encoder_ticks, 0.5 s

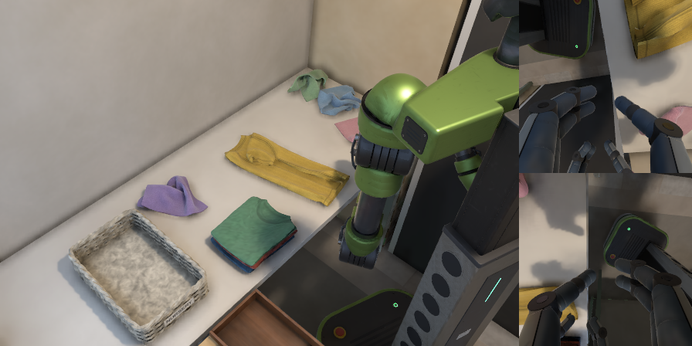R joints -2 -13 141 25 -95 164, 368 -146 931, -8 14 -99, -86 -51 0, 23, tips 0 -21 145, 12 20 147, -12 20 146. L joints -45 -6 135 -23 -93 -134, 359 -24 932, 2 -21 -98, 100 9 0, 24, tips 0 21 146, 12 -20 146, -12 -20 146. Torso joints 597. Base. Camera -496 819 2050, 62 -32 -72, -44 -90 1
2027,1906,3658,2332,969,3915,23,0,-21,145,12,20,147,-12,20,146,1535,1981,3584,1786,990,519,24,0,21,146,12,-20,146,-12,-20,146,597,0,0,2048

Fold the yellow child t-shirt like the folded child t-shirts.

2027,1906,3658,2331,969,3915,24,0,-21,145,12,20,147,-12,20,146,1535,1981,3584,1786,990,519,24,0,21,146,12,-21,147,-12,-21,147,597,14,5,2226
